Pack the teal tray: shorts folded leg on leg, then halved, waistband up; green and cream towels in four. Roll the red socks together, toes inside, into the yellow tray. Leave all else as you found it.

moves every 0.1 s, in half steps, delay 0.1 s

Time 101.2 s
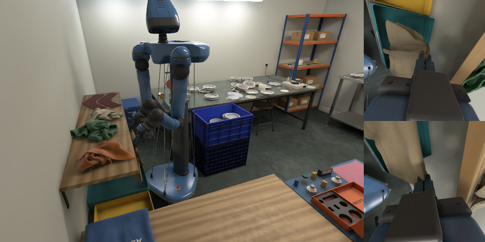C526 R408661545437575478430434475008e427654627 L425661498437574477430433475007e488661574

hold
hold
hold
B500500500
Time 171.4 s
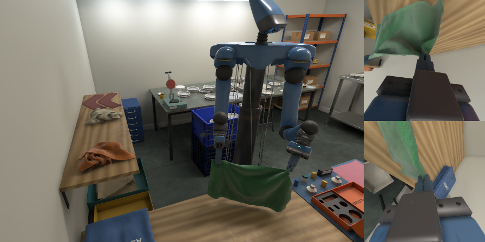C526 R541658449489576436488436425005e561658551 L623658435448569449570500429004e667661531

hold
hold
R499506491 L497506492
R498516482 L495514482
R496524472 L496524472
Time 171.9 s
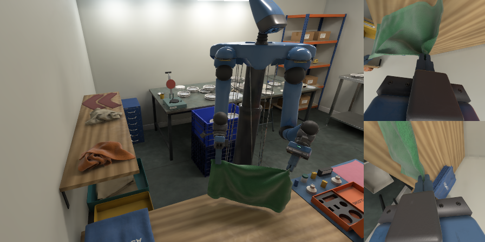C526 R541658448489576437488436425005e561658551 L623658435448569449570500429004e667660531

R493530464 L495530463
R494532461 L494532461
R494532461 L494532461
R493534464 L494532461
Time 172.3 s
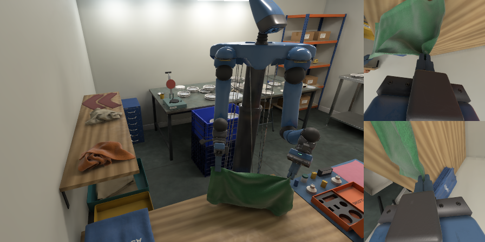C526 R540665441489577437488436424005e561656548 L621665427448569450570500429004e666659527

R493532464 L495534463
R493532464 L493534464
R492534462 L493532464
R492534462 L493532464502500499500
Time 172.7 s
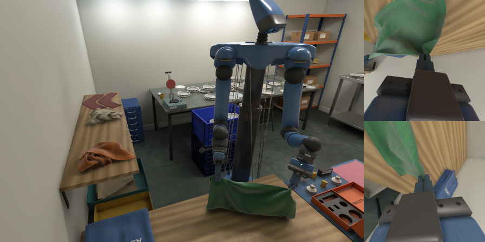C526 R539672432489577437488436424005e560654543 L620672419448569449570500429004e666657523

R493532464 L494532461
R493532464502500499500 L494532461
R494532461 L495532463
R494532461502500499500 L495532463501498497500
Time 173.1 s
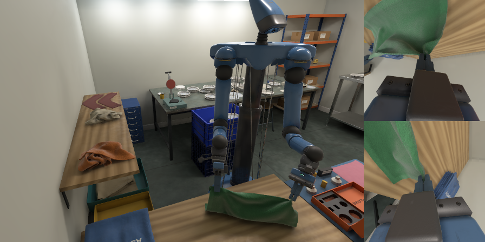C526 R537680424489577437487436424005e559650538 L619680410449570450570500428004e664654516

R493532464 L494532461
R492530462503498501500 L492532462
R492530462 L492532462502500499500
R494530461502500499500 L494530461
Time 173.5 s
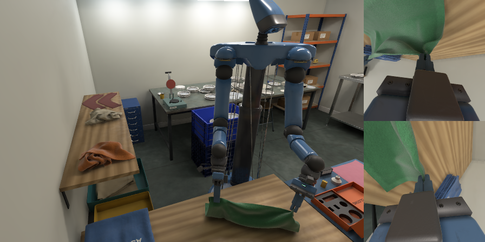C526 R536687415490578438487437423005e557644530 L617687401450571450570500429004e663649509

R494530461502500499500 L494528461501500497500
R495524470503500501500 L495524470
R497516481 L496516479
R499508491 L499508491
